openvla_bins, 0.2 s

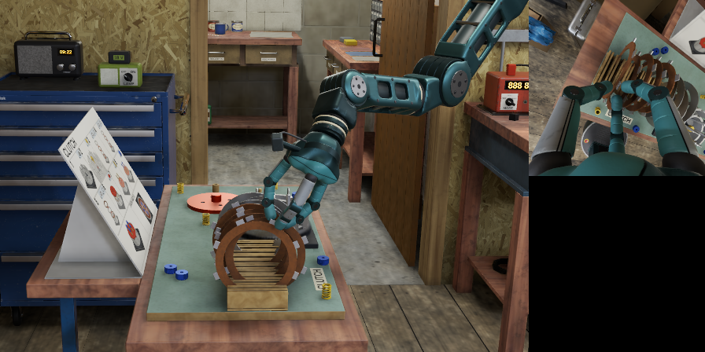R 28 71 1312, -48 85 21, -6 -27 96, 16, tips 0 -16 153, 14 8 152, -14 8 153. Base. Camera 597, 2 -96 -27

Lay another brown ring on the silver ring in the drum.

124 135 130 128 128 128 24 128 131 128 126 127 128 130 127 128 128 128 128
